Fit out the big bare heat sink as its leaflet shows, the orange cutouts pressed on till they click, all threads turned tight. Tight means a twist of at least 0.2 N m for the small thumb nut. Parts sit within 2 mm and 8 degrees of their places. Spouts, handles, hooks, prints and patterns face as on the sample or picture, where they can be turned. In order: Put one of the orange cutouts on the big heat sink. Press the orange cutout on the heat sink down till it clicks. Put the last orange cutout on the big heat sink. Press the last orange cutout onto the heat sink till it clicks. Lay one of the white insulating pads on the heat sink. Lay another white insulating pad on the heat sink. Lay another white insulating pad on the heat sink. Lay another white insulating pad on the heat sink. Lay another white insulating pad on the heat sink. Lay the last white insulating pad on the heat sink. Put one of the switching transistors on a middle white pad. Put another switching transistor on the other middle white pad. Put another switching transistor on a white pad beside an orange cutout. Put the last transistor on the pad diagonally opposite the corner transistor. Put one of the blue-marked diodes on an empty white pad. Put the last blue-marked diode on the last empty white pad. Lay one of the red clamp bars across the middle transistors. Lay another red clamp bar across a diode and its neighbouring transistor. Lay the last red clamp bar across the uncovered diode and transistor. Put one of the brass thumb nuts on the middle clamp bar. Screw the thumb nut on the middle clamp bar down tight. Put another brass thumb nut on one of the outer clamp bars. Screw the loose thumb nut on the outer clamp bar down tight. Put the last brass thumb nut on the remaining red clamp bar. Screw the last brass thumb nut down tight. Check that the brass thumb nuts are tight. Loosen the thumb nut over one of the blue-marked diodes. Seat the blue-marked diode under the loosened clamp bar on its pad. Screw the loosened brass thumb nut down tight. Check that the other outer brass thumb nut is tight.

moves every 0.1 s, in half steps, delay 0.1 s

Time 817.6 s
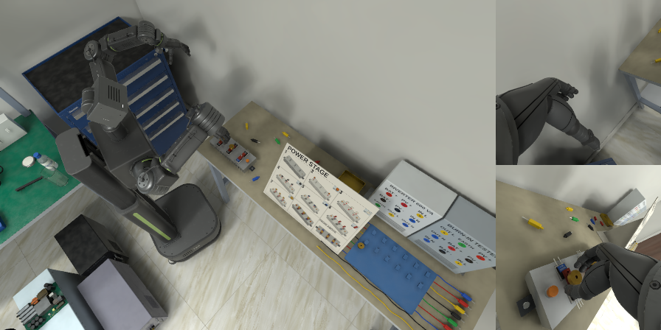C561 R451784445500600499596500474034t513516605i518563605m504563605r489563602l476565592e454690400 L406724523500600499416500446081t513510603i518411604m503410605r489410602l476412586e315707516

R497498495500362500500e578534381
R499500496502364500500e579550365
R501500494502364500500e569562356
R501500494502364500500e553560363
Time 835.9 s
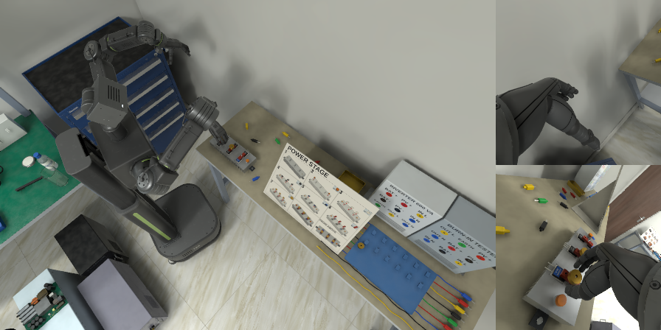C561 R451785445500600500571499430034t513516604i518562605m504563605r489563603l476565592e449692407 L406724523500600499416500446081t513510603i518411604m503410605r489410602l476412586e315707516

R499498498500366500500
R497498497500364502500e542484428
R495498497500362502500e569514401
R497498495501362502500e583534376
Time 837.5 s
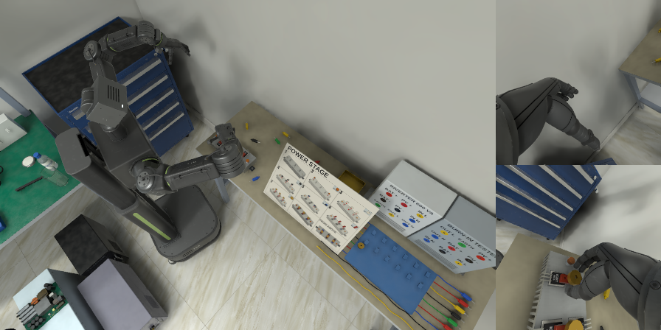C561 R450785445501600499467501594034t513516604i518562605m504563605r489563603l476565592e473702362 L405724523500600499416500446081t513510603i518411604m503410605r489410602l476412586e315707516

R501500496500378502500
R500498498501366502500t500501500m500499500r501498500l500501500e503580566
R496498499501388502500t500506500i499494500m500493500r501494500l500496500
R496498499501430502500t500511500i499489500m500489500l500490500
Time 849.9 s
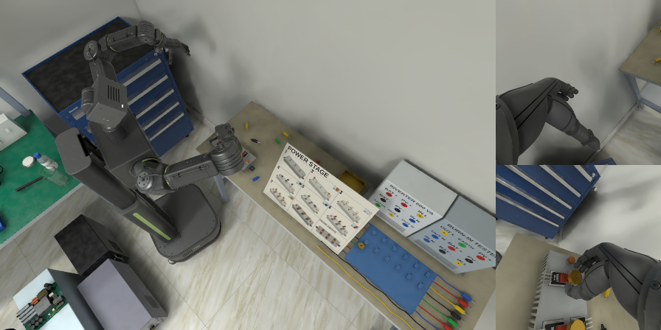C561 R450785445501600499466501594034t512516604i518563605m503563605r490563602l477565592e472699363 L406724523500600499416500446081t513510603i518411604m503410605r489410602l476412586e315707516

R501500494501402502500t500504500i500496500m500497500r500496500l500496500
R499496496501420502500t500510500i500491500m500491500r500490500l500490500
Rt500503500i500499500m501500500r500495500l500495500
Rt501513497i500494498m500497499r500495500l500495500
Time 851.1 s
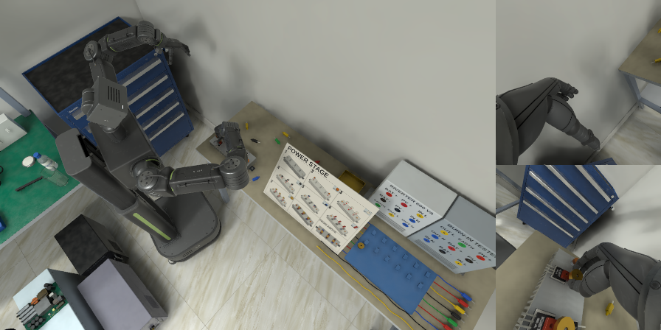C561 R451785444501600499449501586017t514526603i517555605m503556605r490552603l477554592e475711359 L406724522500600500416500446081t513510603i518411604m503410605r489410602l476412586e315707516

R496502499500586502500e502504492
R498502500500596500500
R500500500502610499500
R501498502503618497500
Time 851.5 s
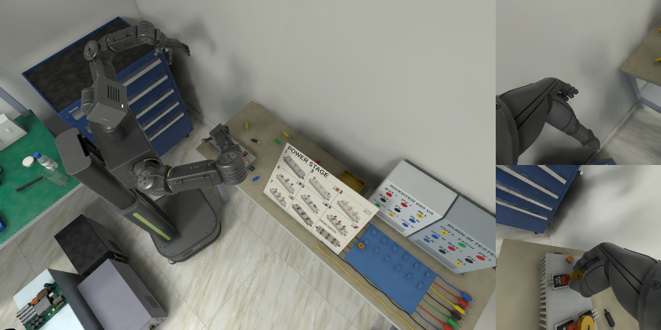C561 R450785444500600498497502600016t513527603i517555605m503557605r490552603l477554592e474707359 L406724523500600499416499446081t513510603i518411604m503410605r489410602l476412586e315707516

R501498502502620499500e502536560
R501500502502620499500e490494594
R502500500500620498500e473452621
R502500500499618498500e458430632
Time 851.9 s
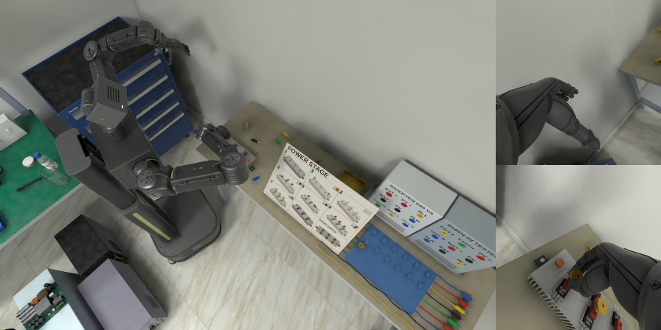C561 R450785445499600500560501580016t513527603i517555605m503557605r490552603l477554592e475714366 L406724523500600500416500446081t513510603i518411604m503410605r489410602l476412586e315707516

R502498499499602498500t502529486m501489496e449428619
R503498497499580498500e449436595
R503500497499564498500e451444575
R503500495498556500500e452450563
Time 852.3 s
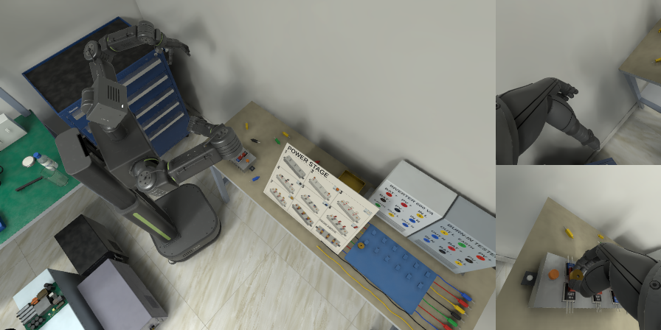C561 R450785445500600500593500536016t512527603i517555605m504557605r490552603l477554592e468703386 L406724523500600499416500446081t513510603i518411604m503410605r489410602l476412586e315707516

R503500495498556500500e449454560
R503500495498556500500e448458555
R501500494498556500500e446460553
R501498494500554500500e454474545
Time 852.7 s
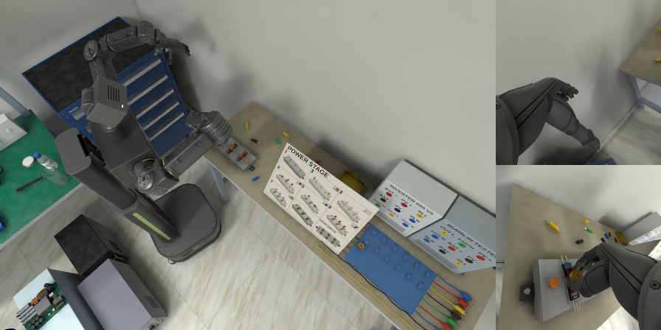C561 R450785445500600500600500499016t512526603i517554605m504557605r490552603l477554592e460695396 L406724523500600499416500446081t513510603i518411604m503410605r489410602l476412586e315707516

R501498494500554500500
R501500494500554500500
R501500494500556502500e489512522
R499500494498554501500t506530485i500484493m500489495e482506524
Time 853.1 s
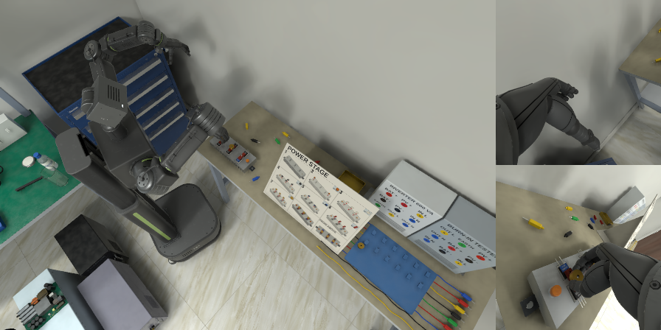C561 R451785446501600501595500468017t511526603i517554605m504557605r490552603l477554592e454692402 L406724523500600499416500446081t513510603i518411604m503410605r489410602l476412586e315707516

R499498494498538501500
hold
R499498494500508500500i497486494m500488495
hold
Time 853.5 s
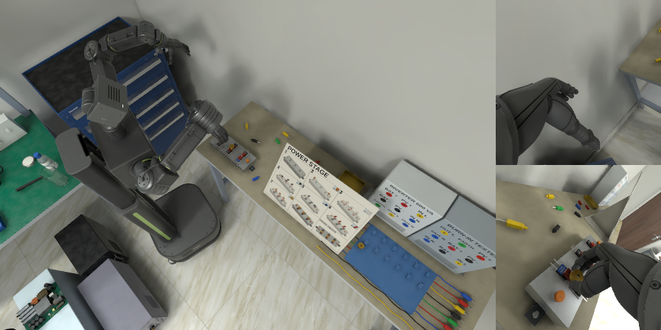C561 R451785446500600500584500446016t510526603i520553604m504557605r490552603l477554592e451693405 L406724523500600499416500446081t513510603i518411604m503410605r489410602l476412586e315707516

Rt509530485
hold
Rt508525490i499488496m500490497
Rt502510497i500495499m500496499
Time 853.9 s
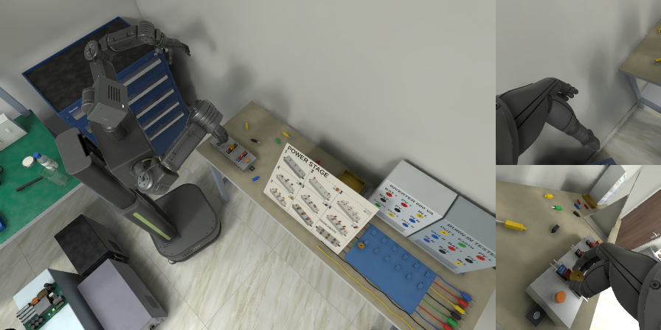C561 R451785446501600500584500445017t510526603i518554604m503557605r490552603l477554592e451693405 L406724523500600499416500446081t513510603i518411604m503410605r489410602l476412586e315707516

R499500494500504502500t499500500i500501500m500501500
R499500494t499499500r500502500l500502500
Rt499499500i499502500m500502500r500503500l500503500
Rt500499499i500502500m500503500r500503500l500503500
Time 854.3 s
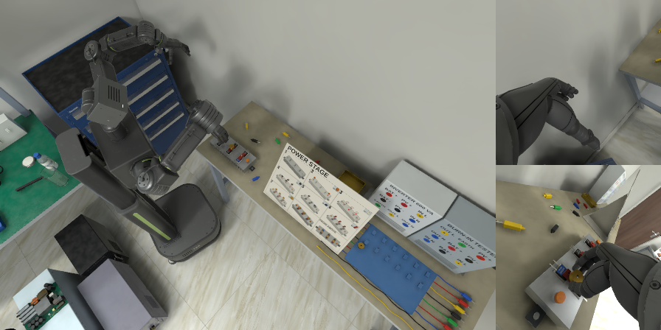C561 R451785445500600501583500444020t510524604i519555605m503558605r490552603l477554592e452693405 L406724523500600499416500446081t513510603i518411604m503410605r489410602l476412586e315707516

Rt500495499i500505500m500505500r500506500l500506500
Rt502492500i500508500r500509500l500508500
Ri499506500m500502500l500507500
Rt502497501
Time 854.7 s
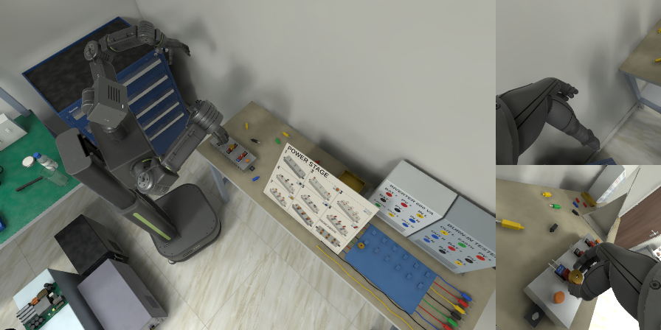C561 R451785445500600500583500444028t509520603i519559605m503562605r490557603l477559592e452693405 L406724523500600499416500446081t513510603i518411604m503410605r489410602l476412586e315707516

Ri499499500
hold
Rt501500500
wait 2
R499498498500486500500m500499500
R499498496498466500500e511500488
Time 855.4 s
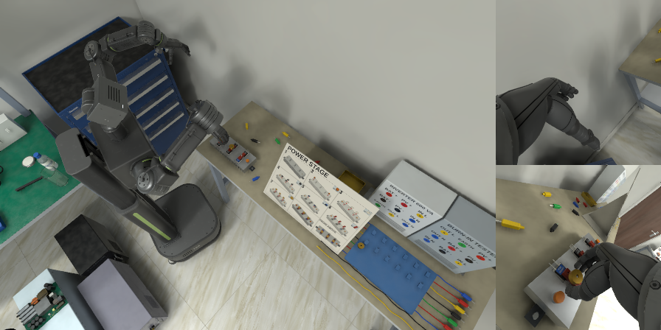C561 R451785445500600500583500444034t512516604i517562605m503563605r490563603l477565592e452693405 L406724523500600499416500446081t513510603i518411604m503410605r489410602l476412586e315707516

R499498496500436500500
R499498496500410500500e511476470
R497498497500392500500
R495498497500390500500t500502500i500498500m500498500r500496500l500498500e529484445
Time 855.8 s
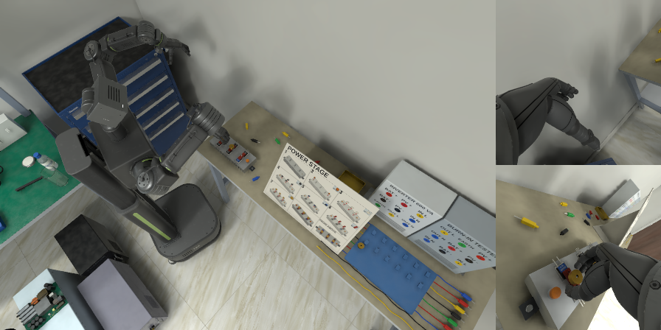C561 R451785445500600500596500471034t512516604i517562605m503562605r490563603l477565592e454692402 L406724523500600499416500446081t513510603i518411604m503410605r489410602l476412586e315707516

R497498497500420500500t500508500i500493500m500492500r500491500l500492500
R499500496502456500500t500507500m500494500r500494500l500494500
Rt501509499i500497500m500498500r500496499l500495500
R499500498500500500500t502520494i500491498m501496499r500497499l500497500
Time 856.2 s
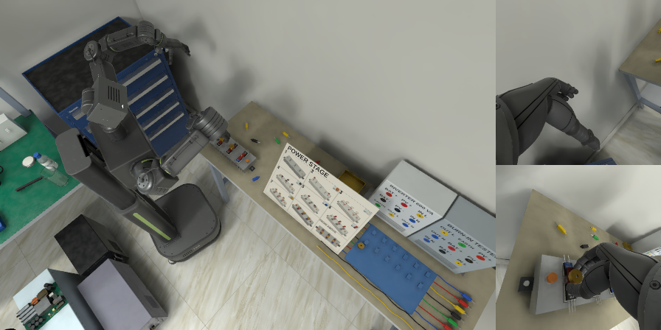C561 R450785445500600499598500520025t512520604i517558605m503558605r490558603l477560592e457689394 L406724523500600499416500446081t513510603i518411604m503410605r489410602l476412586e315707516

Rt504530487i500485495m501493497
R500498498500506500500t504530486i500483494m501492497
R502498499502524500500t504530486i499480493m500489496r500498500l500498500
R502498500502544500500r500497500l500496500
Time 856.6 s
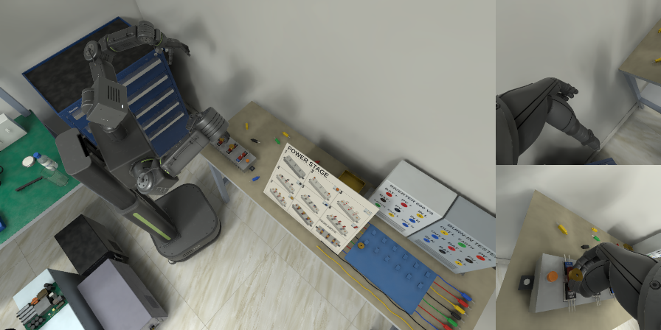C561 R450785445500600499598500522017t513526603i518557605m504556605r490554602l477556592e457689394 L406724523500600499416500446081t513510603i518411604m503410605r489410602l476412586e315707516

R502498500500556500500t504530485
R500498498500556500500t506531485e482508533
R501498496500554500500
R501498496500552498500t510531484
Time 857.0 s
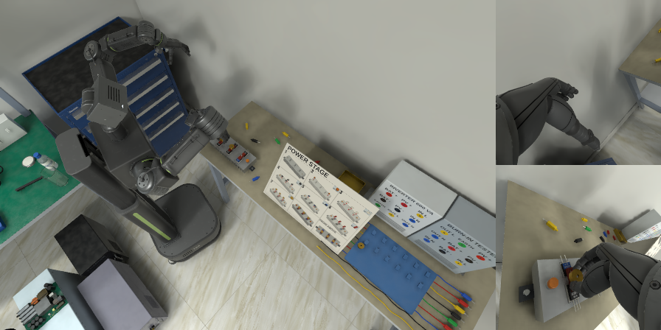C561 R450785445500600500600500496016t508526603i517555605m503555605r490551602l477552592e456692398 L406724523500600499416500446081t513510603i518411604m503410605r489410602l476412586e315707516

R501498496500552500500
R501498496500552500500e488512524
R501498496500552500500t512531484e482504524
R501498496500550500500t510524490i499486495m501492497e477498525
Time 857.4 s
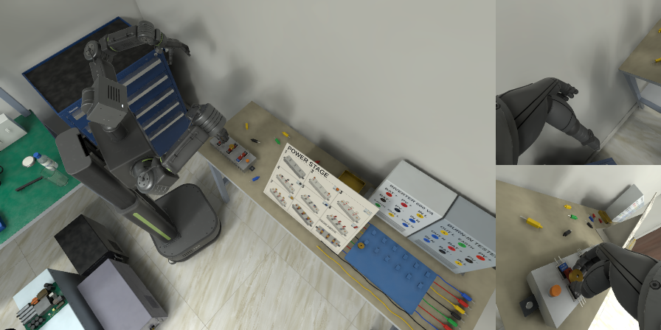C561 R451785445500600500594500466016t507526603i518555605m503555605r490551602l477552592e454693402 L406724523500600499416500446081t513510603i518411604m503410605r489410602l476412586e315707516

R501498496500538500500t504509498i500495499m500497499
R501498496500522500500t500499500i500501500m500501500r500501500l500501500
Rt501499500i500502500r500502500l500502500
Rt502499500i499502500m500502500r500503500l500503500
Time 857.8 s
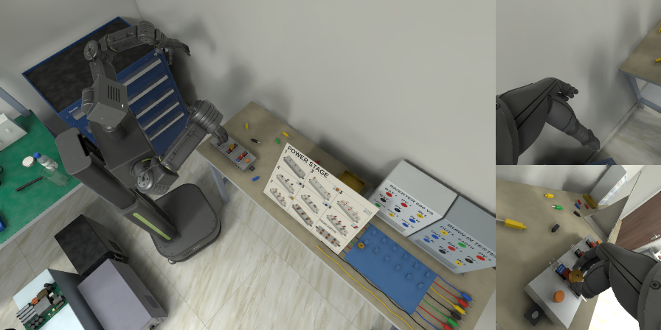C561 R451785445500600500584500446018t506525603i518555605m503556605r490551602l477552592e452693405 L406724523500600499416500446081t513510603i518411604m503410605r489410602l476412586e315707516

Rt502499500i499502500m500502500r500503500l500503500
Rt502494500i500506500m500506500r500507500l500507500
Rt504491500i500507500r500509500l500510500
Rt505493501i500505500
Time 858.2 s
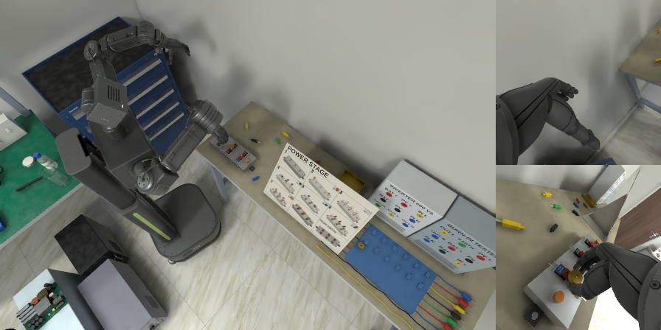C561 R451785445500600500583500444023t507522603i517558605m503558605r490554602l477555592e452693405 L406724523500600499416500446081t513510603i518411604m503410605r489410602l476412586e315707516

Rt504497501
Ri500499500
Rt501501500
hold
hold
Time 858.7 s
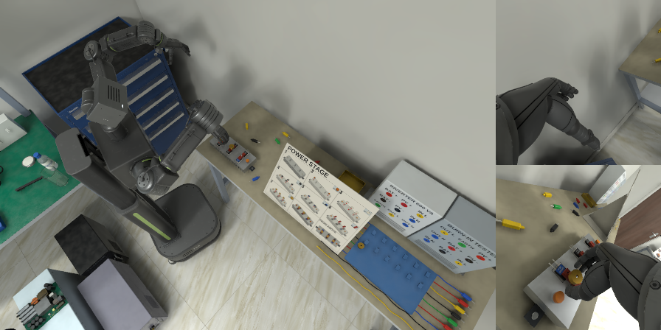C561 R451785445500600500583500444035t512515604i517563605m503563605r490563602l477565592e452693405 L406724523500600499416500446081t513510603i518411604m503410605r489410602l476412586e315707516

R499498498500486500500
R499498498500468500500e511502488
R499498496500436500500
R497500495500410500500e514478468
R497500495502392500500
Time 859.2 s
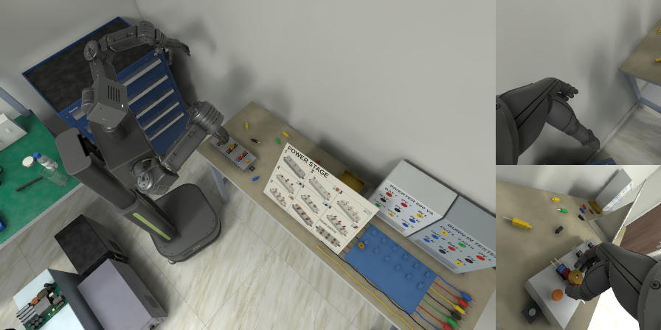C561 R451785445500600499591500458034t512516604i517563605m503563605r490563602l477565592e453693403 L406724523500600499416500446081t513510603i518411604m503410605r489410602l476412586e315707516

R495498497500392500500t500502500i500498500m500497500r500498500l500498500e529484445
R497498495500420500500t500508500i500493500m500492500r500492500l500493500
R499498498500456500500t500505500i500496500m500496500r500495500l500495500
R500498498502486500500t501510498i500496499m500498499r500495500l500495500
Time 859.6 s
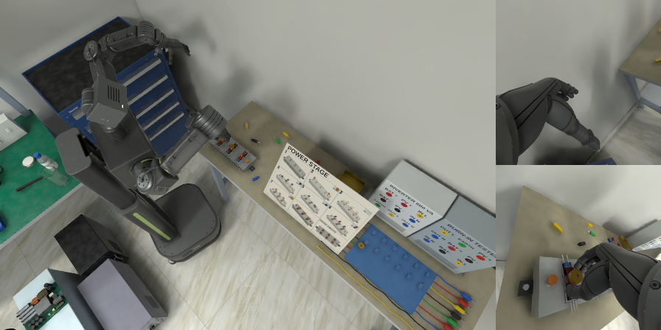C561 R450785445500600499599500517029t512518604i517560605m503560605r490560602l477562592e457689395 L406724523500600499416500446081t513510603i518411604m503410605r489410602l476412586e315707516

R499498498502500500500t502521493i500489497m500495498r500496500l500495500
R499498498t504532486i500483495m501491497
R500498498500506500500t503528488i499485495
R502498499500524500500t503526489i499485495
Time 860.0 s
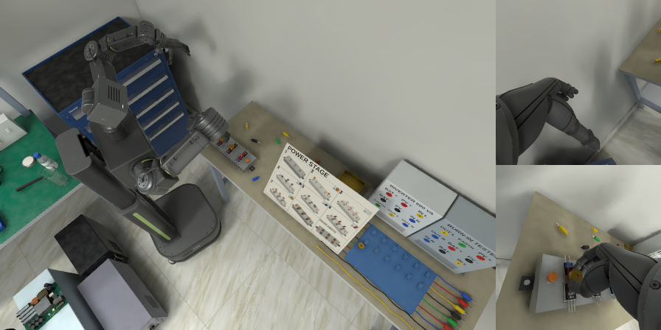C561 R450785445500600500597500523017t513526603i518556605m503556604r490554602l477555592e458689394 L406724523500600499416500446081t513510603i518411604m503410605r489410602l476412586e315707516

R502500499500544500500t503528486i499483494m500491497
R502500499500556500500
R501500496500556500500t505532484i499482493m500488496r500497500l500497500e484508531
R501498496500554500500i498483494
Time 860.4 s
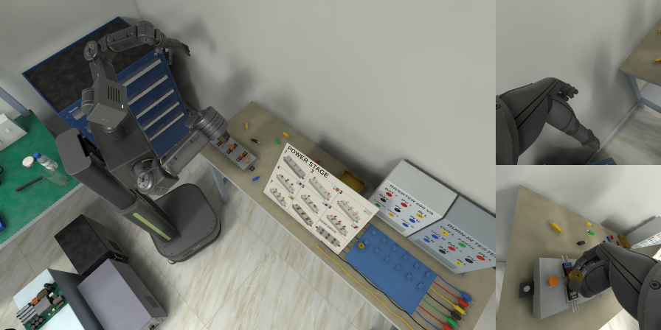C561 R450785445500600500600500504016t511526603i519554604m503557605r490553602l477555592e457691397 L406724523500600499416500446081t513510603i518411604m503410605r489410602l476412586e315707516

R501498494500554500500
R501500494500554500500t510531484m501487495
R501500494500554500500e486510523
R502500492500554500500e479504526
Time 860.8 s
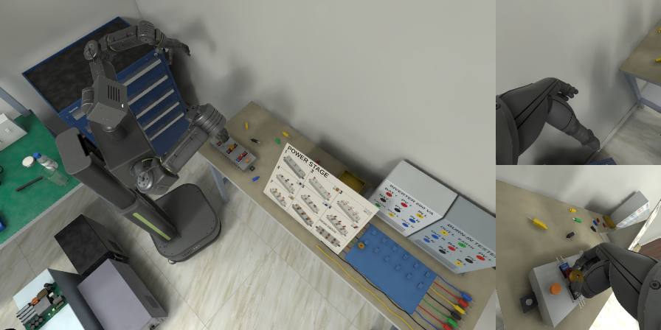C561 R450785446500600500596500474015t507527603i519553605m503557605r490550602l477552592e455693401 L406724523500600499416500446081t513510603i518411604m503410605r489410602l476412586e315707516

R502498492500552500500t511525490i498488496m500490497e475498527
R499498494500538500500t504509498i499496499m500496499e483500521
R499498494500524500500t500499500i500501500m500501500r500501500l500501500
Rt501499500i500502500m500501500r500502500l500502500
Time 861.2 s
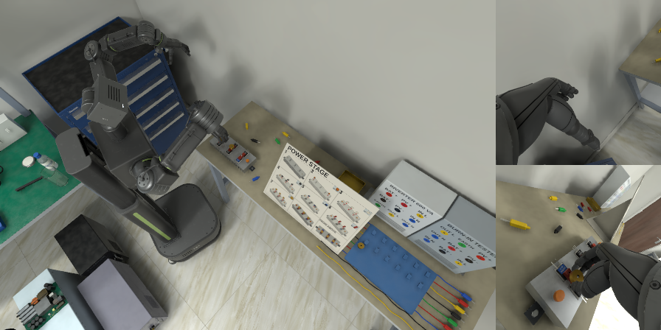C561 R451785446500600500585500448016t506526603i520553605m503557605r490550602l477552592e452693405 L406724523500600499416500446081t513510603i518411604m503410605r489410602l476412586e315707516

R498500491t502499500i500503500m500502500r500503500l500503500
Rt502499500i500502500m500503500r500503500l500503500
Rt502494500i499505500m500506500r500507500l500507500
Rt504491500i499507500r500509500l500510500
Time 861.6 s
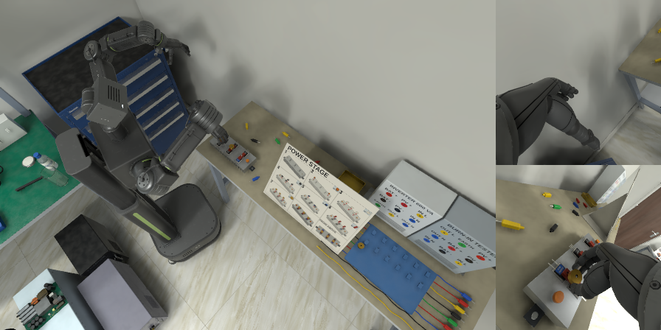C561 R451785445500600500583500444022t506523603i520556605m503560605r490553602l477555592e451693405 L406724522500600500416500446081t513510603i518411604m503410605r489410602l476412586e315707516

Rt504493501i498505500m500501500r500508500
Rt504497501
Rm500499500
hold
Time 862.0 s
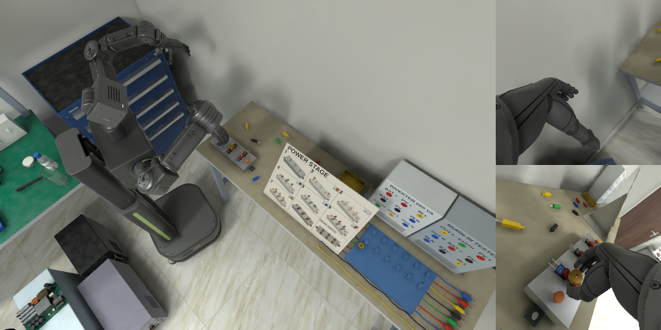C561 R451785445500600500583500444034t511515604i518562605m503563605r490563602l477564592e451693405 L406724523500600499416500446081t513510603i518411604m503410605r489410602l476412586e315707516

Rt501500500
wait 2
R500498498500486500500
R500498498498468500500e513504487
R499498498500436500500
R499500498500410500500e514478468
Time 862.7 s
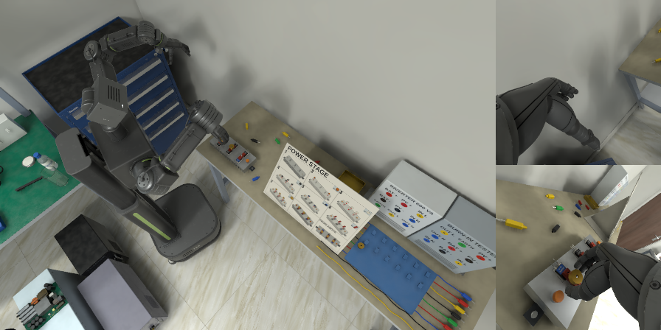C561 R451785445500600500586500450034t512516604i518562605m503563605r490563602l477564592e452693405 L406724523500600499416500446081t513510603i518411604m503410605r489410602l476412586e315707516

R497500497500390500500
R497498495500390500500t500502500i500498500m500497500r500498500l500498500e529482445
R495498495500420500500t500508500i500493500m500491500r500492500l500493500
R499498496502456500500t500507500m500494500r500494500l500494500
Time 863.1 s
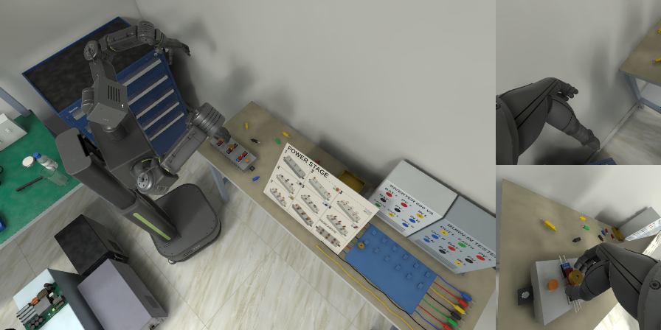C561 R451785445500600499600500505033t512516604i518562605m503562605r490562602l477564592e455689398 L406724523500600499416500446081t513510603i518411604m503410605r489410602l476412586e315707516

R500500498500486500500t501510498i500496499m500498499r500495500l500495500
R500498500500500500500t500501500i500499500m500497499r500499500
Rt500499500r500495500l500495500
R500498498502506500500t501513497i500493499m500496499
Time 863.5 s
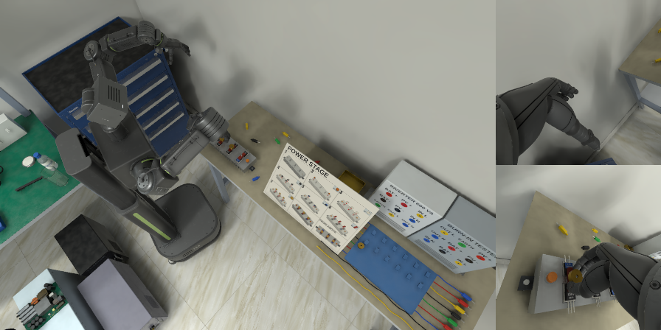C561 R450785445500600499597500523021t512522604i518557605m503556605r490556602l476557592e457689394 L406724523500600499416500446081t513510603i518411604m503410605r489410602l476412586e315707516

R500500498502524500500t503526490i499487496m501493497
R499500498500544500500t503524491
R500498498500556500500t503524490
R501498496500556500500t503526489i500487496m500492497e485510529
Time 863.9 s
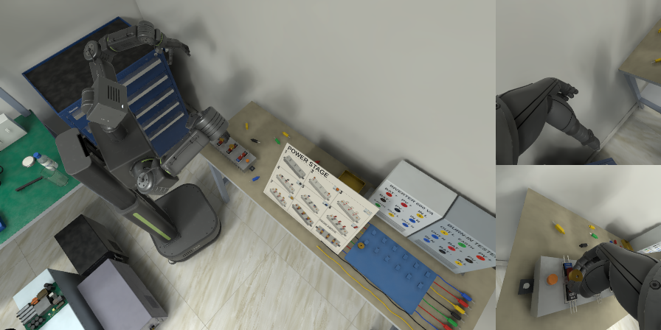C561 R450785445500600500599500516018t513524604i517555605m503555605r490552602l476553592e457690396 L406724523500600499416500446081t513510603i518411604m503410605r489410602l476412586e315707516

R501498494500554500500t502520493i500490497
R501498494500552500500t504523490i499489496m500490496
R501498494500552500500t506527488i499488496m500489496
R499498494500552500500t508530485i499486494m500488495e486510523
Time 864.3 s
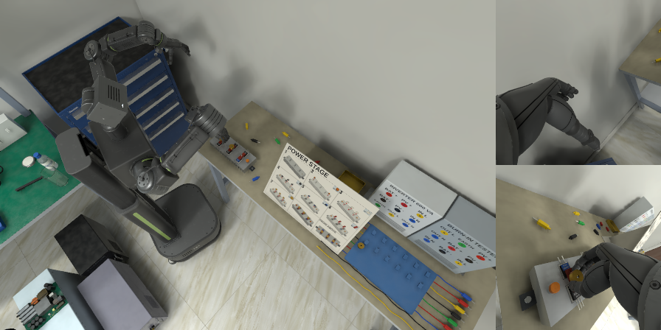C561 R451785446500600500598500480016t510526603i518553604m503556605r490551602l476553592e455692400 L406724523500600499416500446081t513510603i518411604m503410605r489410602l476412586e315707516

R500498492500552500500i499487495m500487495e479502526
R500498492500550500500t508523491i498491497m500490497e475498527
R499498494500538500500t503508498i499497499m501496499e483498519
Rt502499500i499501500m501501500r500501500l500501500
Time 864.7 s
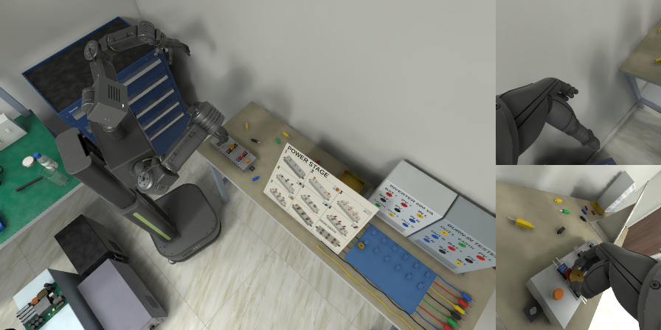C561 R451785446500600500588500453015t507527603i520552604m503557605r490551602l476553592e452693404 L406724523500600499416500446081t513510603i518411604m503410605r489410602l476412586e315707516

R500498492500510500500t502498501i499502500m501501500r500502500l500502500
Rt503498500i499502500m500501499r500503500l500503500
Rt502498500i499502500m500502500r500503500l500503500
Rt502494500i499505500m500506500r500507500l500507500
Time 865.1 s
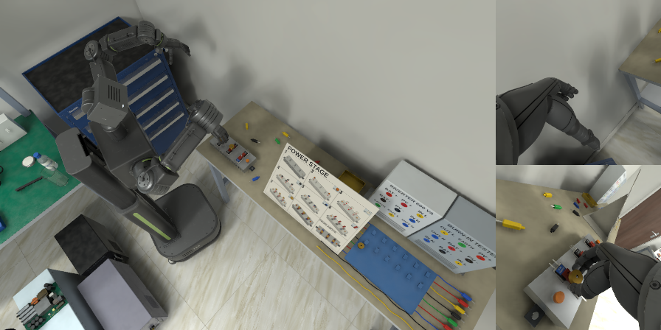C561 R451785445500600500583500444021t507523604i519555605m504558605r490553602l476555592e451693405 L406724523500600500416500446081t513510603i518411604m503410605r489410602l476412586e315707516

Rt503492500i499507500m500504500r500509500l500509500
Rt503495501i499506501m500502500
Rt503498501i499503501
R499496498
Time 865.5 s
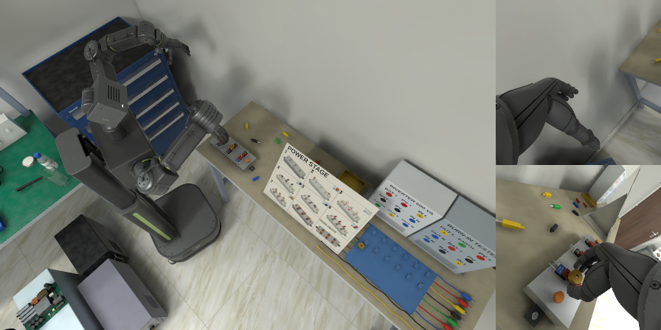C561 R451785445500600500583500444034t510516604i518562605m503563605r490562602l476564592e451693405 L406724523500600499416500446081t513510603i518411604m503410605r489410602l476412586e315707516

R499490498
R499482498e492486498
R495470495e489476495
R488466491e485470494
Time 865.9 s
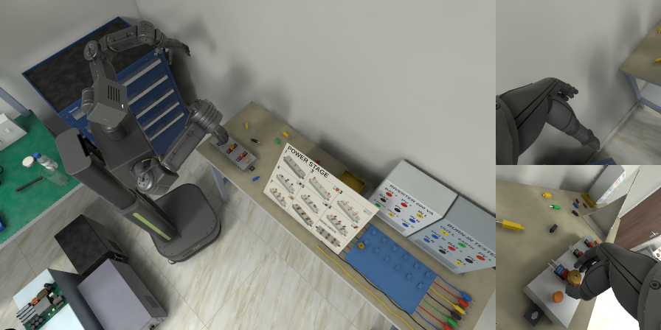C561 R451784445500600500583500444034t512516604i518563606m503563605r490563602l476565592e451692405 L406724523500600499416500446081t513510603i518411604m503410605r489410602l476412586e315707516

R481468485e487470493
R470476479
R460486470
R451492466
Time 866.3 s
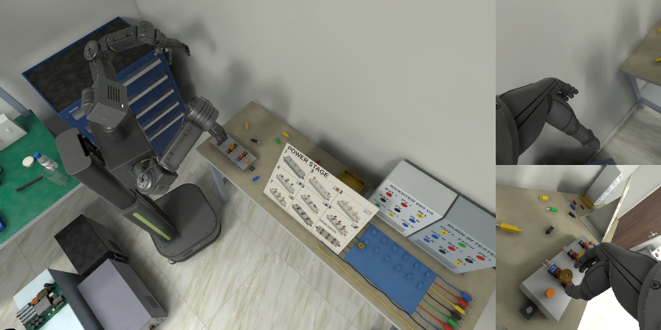C561 R448779443500600500583500444034t512516604i518563606m503563605r490563602l476565592e449686404 L406724523500600499416500446081t513510603i518411604m503410605r489410602l476412586e315707516

R447496463
R454498469
R470500479
hold
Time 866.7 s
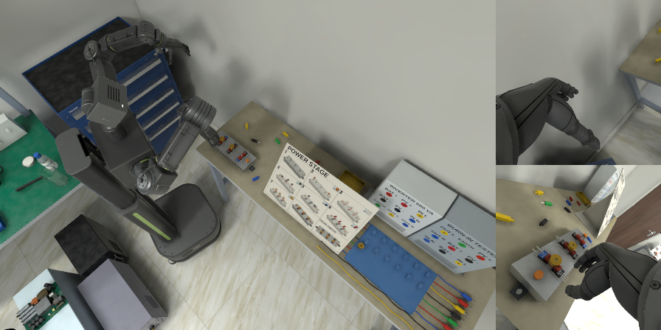C561 R440778438500600500583500444034t512516604i518563606m503563605r490563602l476565592e447684403 L406724523500600499416500446081t513510603i518411604m503410605r489410602l476412586e315707516

hold
hold
hold
B500499500
B500495501
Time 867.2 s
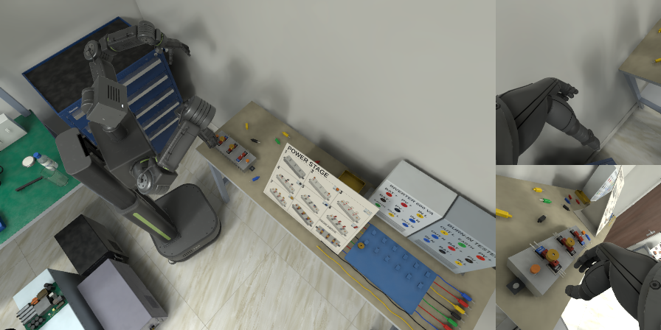C561 R438778437500600500583500444034t512516604i518563606m503563605r490563602l476565592e447684404 L406724523500600499416500446081t513510603i518411604m503410605r489410602l476412586e315707516

B501489502
B501482503
R503498495500500500500 B502477503
B502471504
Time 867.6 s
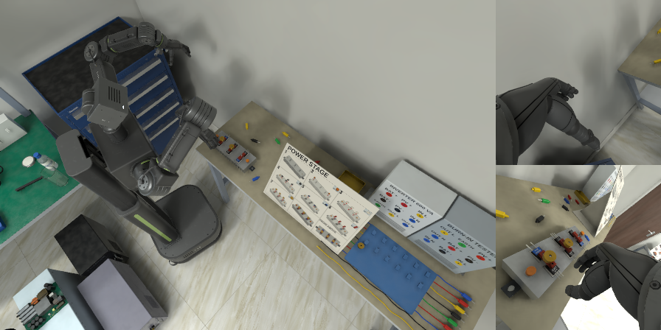C561 R440778435500600500583500445034t512516604i518563606m503563605r490563602l476565592e449684401 L407724520500600499416500446081t513510603i518411604m503410605r489410602l476412586e317706513

B503466505
R499500498 B503460506
B503455507
B504450508
